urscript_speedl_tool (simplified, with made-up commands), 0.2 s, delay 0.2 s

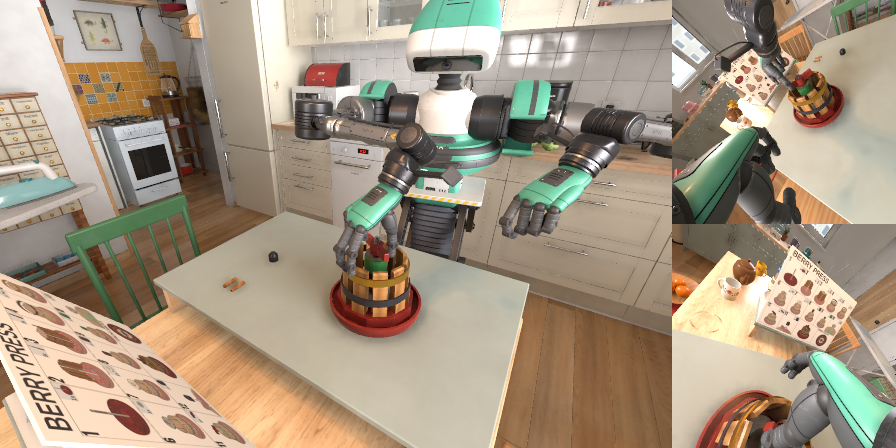R 55 325 490, 0 100 1, -86 0 -50, 82, tips 14 -4 124, 24 93 125, 6 93 125, -10 40 66, -22 39 60. L 344 296 510, 0 100 0, 94 0 34, 31, tips 16 -16 107, 16 -79 108, 6 -44 74, -10 -40 66, -22 -39 60. Base. Camera 595, -1 45 89, 100 3 0

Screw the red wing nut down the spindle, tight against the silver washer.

right: speedl(in_tool([0.000, 0.000, 0.000, 0.00, 0.00, 0.00]), a=5)
right: rq_move(77)
right: set_thumb([-0.001, 0.013, 0.000])
right: set_index([0.000, 0.000, 0.000])
right: set_middle([0.000, 0.000, 0.000])
right: set_ring([0.000, 0.000, 0.000])
right: set_little([0.000, 0.000, 0.000])
left: speedl(in_tool([0.000, 0.000, 0.000, 0.00, 0.00, 0.00]), a=5)
left: rq_move(173)
left: set_thumb([0.000, 0.000, 0.000])
left: set_index([0.000, 0.000, 0.000])
left: set_middle([0.000, 0.000, 0.000])
left: set_ring([0.000, 0.000, 0.000])
left: set_little([0.000, 0.000, 0.000])
set_base([0.000, 0.000, 0.00])
